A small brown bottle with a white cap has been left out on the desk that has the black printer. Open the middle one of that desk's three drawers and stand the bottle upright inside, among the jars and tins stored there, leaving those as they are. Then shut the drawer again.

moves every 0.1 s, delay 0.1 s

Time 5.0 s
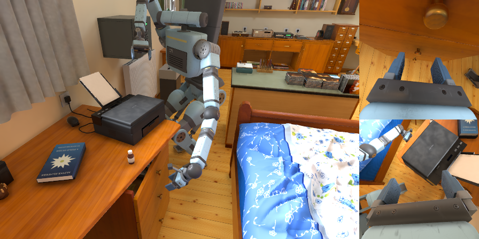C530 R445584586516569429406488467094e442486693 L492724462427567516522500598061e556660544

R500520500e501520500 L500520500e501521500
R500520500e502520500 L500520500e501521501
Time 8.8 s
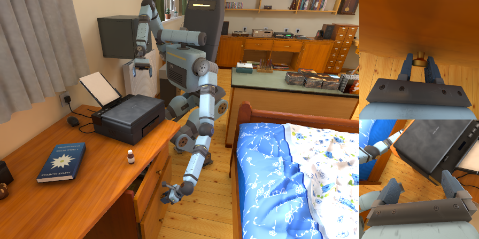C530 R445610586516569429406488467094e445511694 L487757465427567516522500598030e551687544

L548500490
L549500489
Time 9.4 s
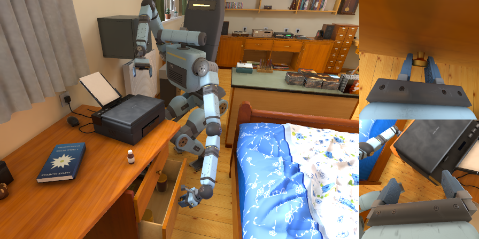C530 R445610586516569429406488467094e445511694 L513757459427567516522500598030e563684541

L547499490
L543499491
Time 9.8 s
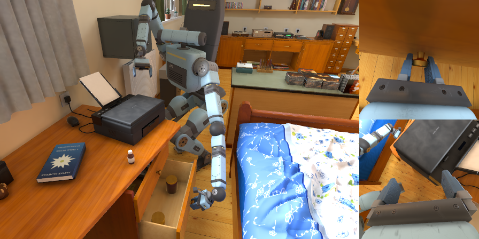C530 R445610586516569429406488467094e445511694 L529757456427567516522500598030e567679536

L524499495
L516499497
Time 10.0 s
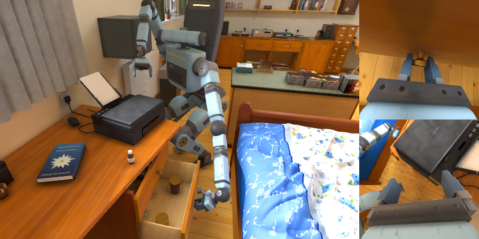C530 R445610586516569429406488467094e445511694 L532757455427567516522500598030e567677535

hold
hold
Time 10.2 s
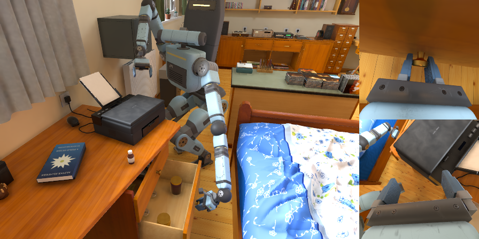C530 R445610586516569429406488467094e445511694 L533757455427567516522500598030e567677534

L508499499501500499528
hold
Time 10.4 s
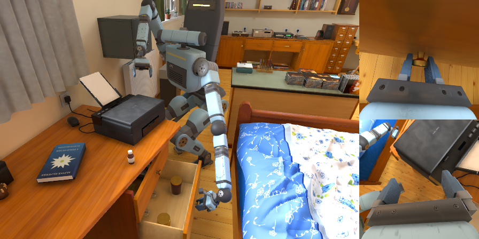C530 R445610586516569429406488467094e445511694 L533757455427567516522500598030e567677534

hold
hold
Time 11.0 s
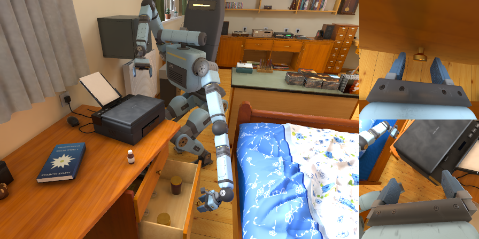C530 R445610586516569429406488467094e445511694 L536752453428567517522499598061e572677536

L501460481499502496500
L497458474498503494500
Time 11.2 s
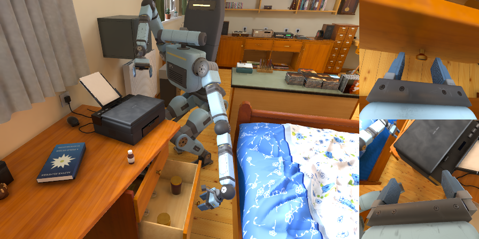C530 R445610586516569429406488468094e445511694 L537743449431570517523500597061e574676535

L494459470498504493500
L491458469498505494500
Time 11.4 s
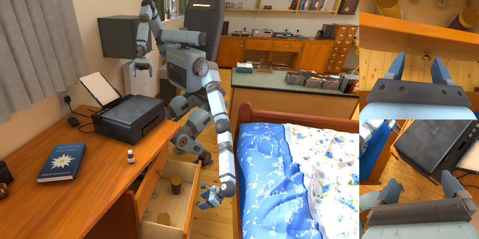C530 R445610586516569429406488467094e445511694 L535734443435574518526500596061e573671530

L487457471498505495500
L481458477499505496500
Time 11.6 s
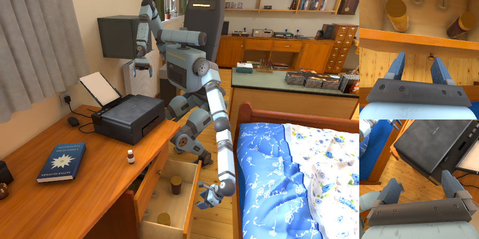C530 R445610586516569429406488467094e445511694 L533725436438576519530500595061e569664524

L474458484500506498500
L468459491500507501500
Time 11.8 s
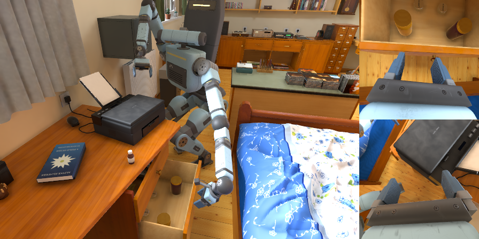C530 R445610586516569429406488467094e445511694 L527716433441578522534499594061e564658520

L463461497501507503500
L460464503502507505500
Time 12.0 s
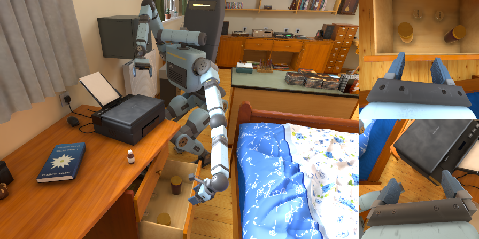C530 R445610586516569429406488467094e445511694 L519707432441576526539500592061e560656518

L459465506503506506500
L459466508503505506500
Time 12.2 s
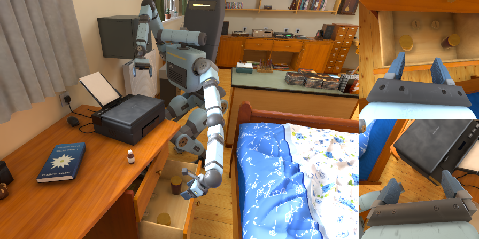C530 R445610586516569429406488467094e445511694 L510699433439573530544500590061e556655517

L459465509502503505503e488500500
L459464510502501503500
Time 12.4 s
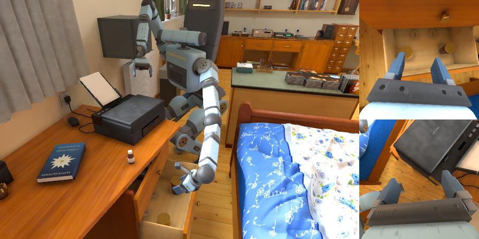C530 R445610586516569429406488467094e445511694 L501691435437570533546500589061e553655517

L461463509501499502500
L462463509501497502500
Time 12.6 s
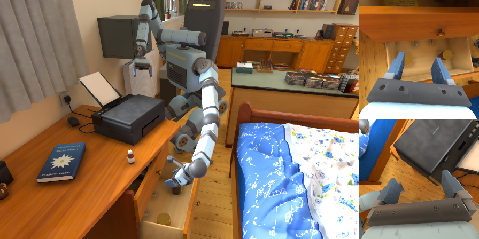C530 R445610586516569429406488467094e445511693 L492683437436569533546500589064e550655517

L463463508501495501500
L463462508500494500500
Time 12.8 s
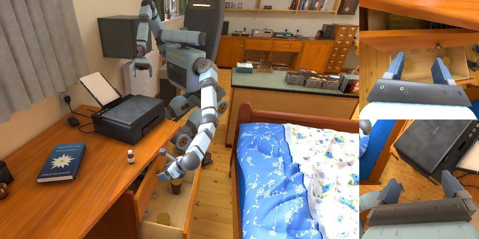C530 R445610586516569429406488467094e445511694 L484675439434569531542499591064e547656518

L464461508499493499500
L465460508499491498500
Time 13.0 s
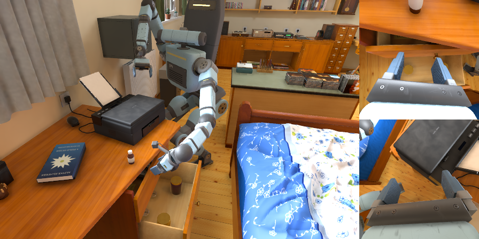C530 R445610586516569429406488467094e445511693 L476666440434570527537500593064e544656518

L466460508499490497500
L469463507499491497500
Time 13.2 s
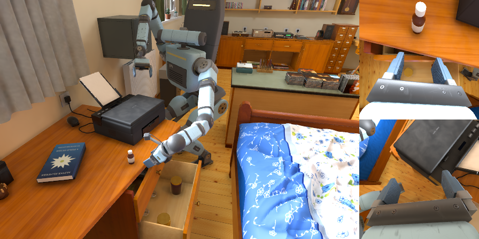C530 R445610586516569429406488467094e445511693 L468657442433571521530500595064e541655518

L472467506499492498500
L479475505499493498500
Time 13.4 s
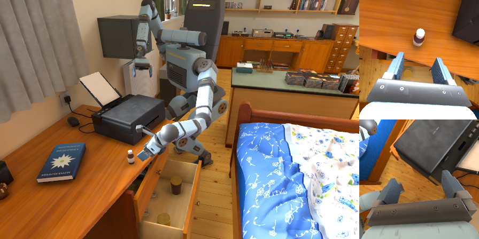C530 R445610586516569429406488467094e445511693 L462650443434573517524500597064e537653518

L486483503500495498500
L493491501
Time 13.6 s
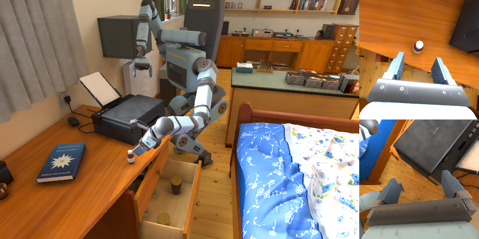C530 R445610586516569429406488467094e445511694 L459646444434574514520500598064e535652518

L498498500500499500500
L500501500
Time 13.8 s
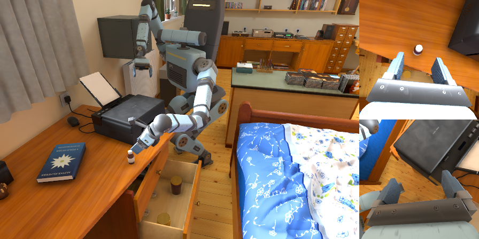C530 R445610586516569429406488467094e445511694 L458645444434574513519500598064e534651517

hold
L499502500500500500496
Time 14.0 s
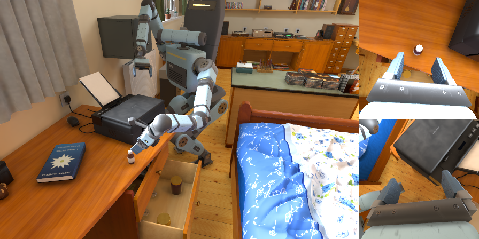C530 R445610586516569429406488467094e445511694 L458645444434574513519500598064e534652517

L495509501500499500500
L489517502500498500493
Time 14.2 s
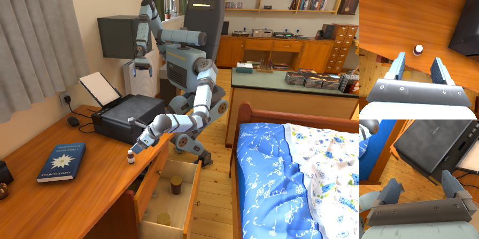C530 R445610586516569429406488467094e445511694 L457646444434574513518500598060e534652518

L484525503500498500500
L481528503499499500497
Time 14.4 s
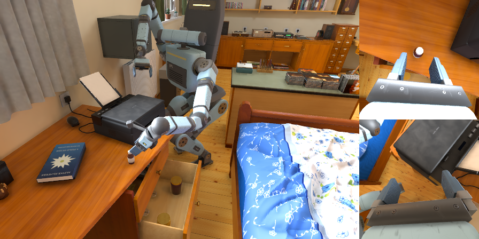C530 R445610586516569429406488467094e445511694 L454652445434574512517500599053e532654519

L482525504
L485519503
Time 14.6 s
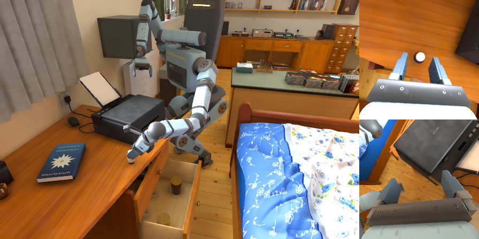C530 R445610586516569429406488467094e445511694 L450658446434574511517500599050e530656521

L488515502
L490511502
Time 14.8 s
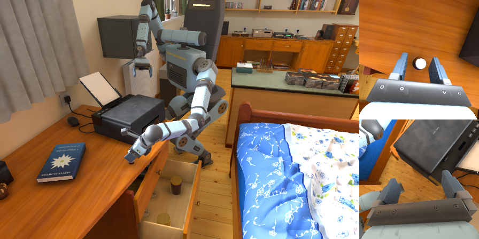C530 R445610586516569429406488467094e445511694 L447661446434574511517500599050e529657522

L495506501
hold
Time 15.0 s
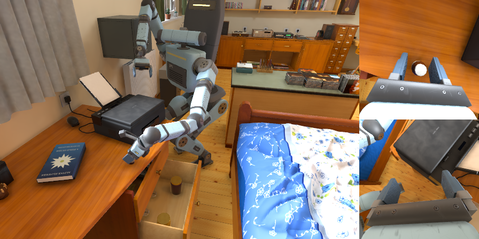C530 R445610586516569429406488467094e445511694 L445663446434574511517500599050e528657522

L500500500
L500500500500500500460
L500500500501500500460
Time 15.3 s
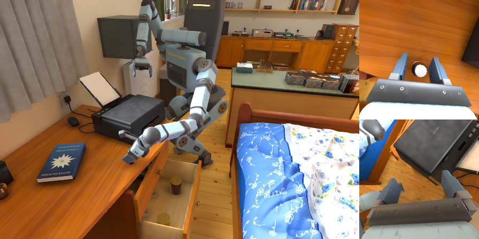C530 R445610586516569429406488467094e445511694 L445663446434574511517500599050e528657522

L500500500501500500460
L500500500500500500471
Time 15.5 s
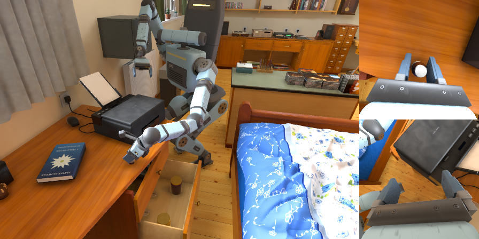C530 R445610586516569429406488467094e445511694 L445663446434574512517500599029e528657522

hold
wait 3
L504489499e505496496
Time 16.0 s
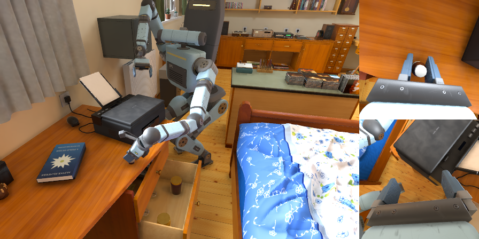C530 R445610586516569429406488467094e445511694 L445663446434574511517500599029e528657522

L510478499
L522472498500499500500
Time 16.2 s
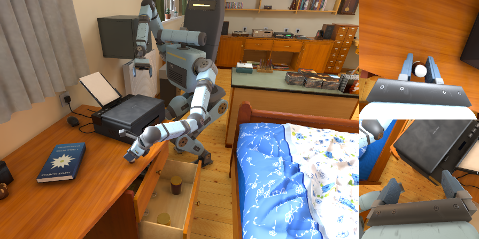C530 R445610586516569429406488467094e445511694 L448658446434574511517500599029e530656521

L533475499
L544490500
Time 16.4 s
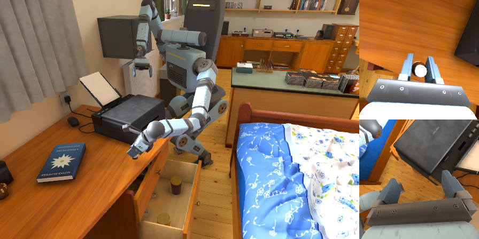C530 R445610586516569429406488467094e445511694 L455652446434574510515500599029e534656520

L549506501500499500500
L548520502500498500500
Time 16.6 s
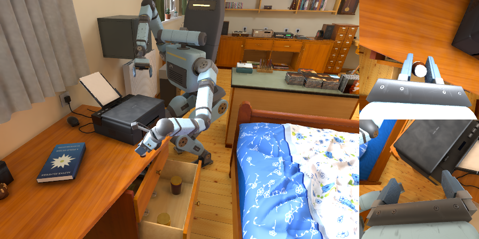C530 R445610586516569429406488467094e445511694 L465653446434574510515500599029e543660521

L544530504500496500500
L536539506501495500500
